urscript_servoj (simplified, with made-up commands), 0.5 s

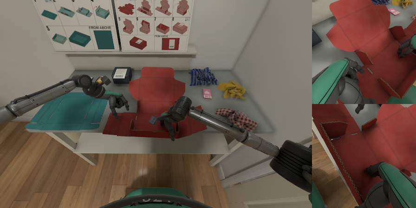R joints 40 35 -62 110 36 -81 39, 396 -55 834, -27 -12 -96, 88 38 -29, 96, tips 16 -8 123, 21 104 125, 4 106 125, -13 107 121, -29 105 102. L joints 58 55 -68 93 91 -60 17, 467 168 891, -46 -31 -83, -86 39 32, 46, tips 16 -5 124, 15 -89 126, 6 -44 75, -10 -41 66, -21 -39 59. Torso joints 309. Base. Head 0 45. Camera 105 1 1362, 66 0 -75, 0 -100 0
right: servoj([0.7051, 0.6082, -1.0872, 1.9235, 0.6244, -1.4065, 0.6830])
right: rq_move(0)
right: set_thumb([0.016, -0.008, 0.123])
right: set_index([0.021, 0.104, 0.125])
right: set_middle([0.004, 0.106, 0.125])
right: set_ring([-0.013, 0.107, 0.121])
right: set_little([-0.029, 0.105, 0.102])
left: servoj([1.0096, 0.9596, -1.1795, 1.6172, 1.5855, -1.0465, 0.3037])
left: rq_move(133)
left: set_thumb([0.016, -0.005, 0.124])
left: set_index([0.015, -0.089, 0.126])
left: set_middle([0.006, -0.044, 0.075])
left: set_ring([-0.010, -0.041, 0.066])
left: set_little([-0.021, -0.039, 0.059])
set_torso([0.309])
set_base([0.000, 0.000, 0.0000])
set_head([0.0006, 0.7870])

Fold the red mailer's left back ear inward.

right: servoj([0.7058, 0.5942, -1.0943, 1.8805, 0.6590, -1.4235, 0.6655])
right: set_thumb([0.015, -0.008, 0.123])
right: set_index([0.021, 0.106, 0.124])
right: set_middle([0.004, 0.108, 0.126])
right: set_little([-0.028, 0.105, 0.102])
left: servoj([0.8365, 0.9746, -1.0052, 1.4463, 1.9737, -0.8690, 0.2419])
left: rq_move(140)
left: set_thumb([0.015, -0.007, 0.124])
left: set_index([0.015, -0.086, 0.126])
left: set_middle([0.006, -0.044, 0.074])
left: set_ring([-0.010, -0.040, 0.066])
left: set_little([-0.021, -0.039, 0.060])
set_base([0.000, 0.000, 0.0006])
